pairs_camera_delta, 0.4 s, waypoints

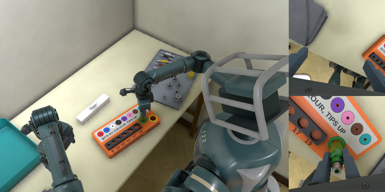R -7 73 1213, -1 65 76, -19 -74 64, 23. L -281 199 896, 0 66 75, 37 -70 61, 110. Base. Camera 1060, 1 -66 -76

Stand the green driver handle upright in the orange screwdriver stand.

R: position x=+0 y=+6 z=+7 grip=-23 | L: position x=+0 y=+0 z=+0 | base forward=+0 left=+0 turn_left=+0.0
